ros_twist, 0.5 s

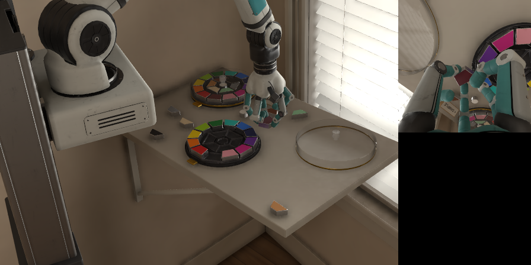R 545 185 65, 0 -1 -100, -38 92 -1, 29, tips 0 -24 147, 26 -9 108, 13 17 146, -13 17 147, -25 -9 108. Base. Camera -103 -1139 956, 27 80 -53, 93 -37 -8

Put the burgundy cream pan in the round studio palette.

twist: {linear: {x: -0.080, y: -0.014, z: 0.000}, angular: {x: 0.00, y: 0.00, z: -1.94}}
gripper: {position: 0.014}
thumb: {thumb_x: 0.000, thumb_y: 0.000, thumb_z: 0.000}
index: {index_x: 0.000, index_y: 0.000, index_z: 0.000}
middle: {middle_x: 0.000, middle_y: 0.000, middle_z: 0.000}
ring: {ring_x: 0.000, ring_y: 0.000, ring_z: 0.000}
little: {little_x: 0.000, little_y: 0.000, little_z: 0.000}
cmd_vel: {linear: {x: 0.000, y: 0.000}, angular: {z: 0.000}}
